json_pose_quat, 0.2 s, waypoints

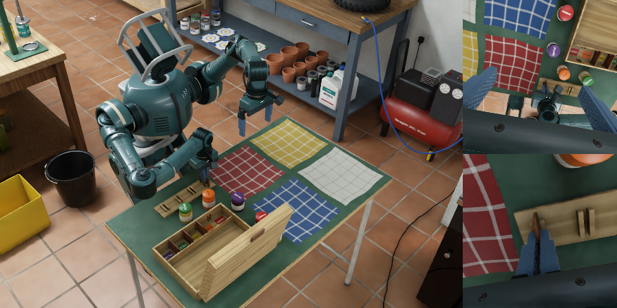R 300 -2 45, -1 0 -100, 0 -100 0, 4. L 499 68 381, 0 0 -100, 0 -100 0, 110. Base. Camera 1367 -840 1333, -56 51 -65, 68 73 0
{"right": {"position": [0.300, -0.002, 0.045], "rotation": [0.002, -1.000, -0.002, 0.006], "gripper": 0.004}, "left": {"position": [0.499, 0.068, 0.381], "rotation": [0.000, 1.000, 0.000, 0.000], "gripper": 0.110}, "base": [0.000, 0.000, 0.000]}

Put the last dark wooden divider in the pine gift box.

{"right": {"position": [0.300, -0.002, 0.050], "gripper": 0.000}}
